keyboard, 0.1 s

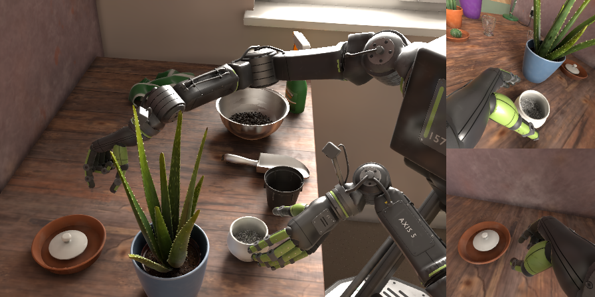R -249 694 748, -17 84 -52, -97 -6 22, 20, tips 15 22 124, 15 71 125, 6 43 74, -10 40 66, -21 39 59. L 97 700 625, -69 63 36, 45 -1 89, 96, tips 15 13 123, 21 -105 125, 4 -106 125, -13 -107 122, -28 -104 102. Camera 785, 1 62 78, 100 -2 0

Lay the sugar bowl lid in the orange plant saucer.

R> x1 L> d6 r11 s3
